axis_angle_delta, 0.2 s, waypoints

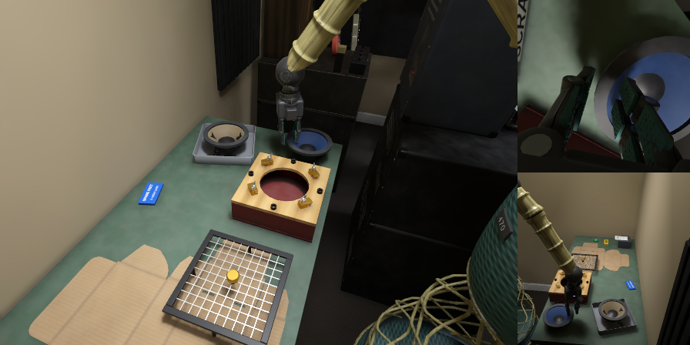R 710 -336 84, -7 -3 -100, -89 -45 8, 33. Camera 487 486 644, 28 -70 -65, -92 -39 2

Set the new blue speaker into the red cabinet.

position: 0.0 0.0 -0.8; rotation: -0.10 -0.98 0.15 0.2
